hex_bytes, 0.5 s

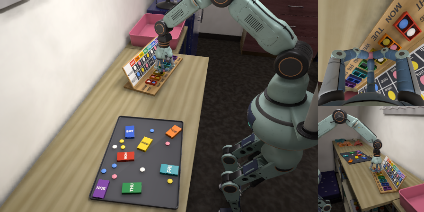R 27 690 1134, 0 100 -1, -95 1 30, 12, tips 0 -15 132, 12 6 132, -12 7 132. Base. Camera 741, 0 64 77, 100 0 0

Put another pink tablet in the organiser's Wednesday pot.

77B8C88A97ED7F97FFFFF800800800800800800800800800800800800
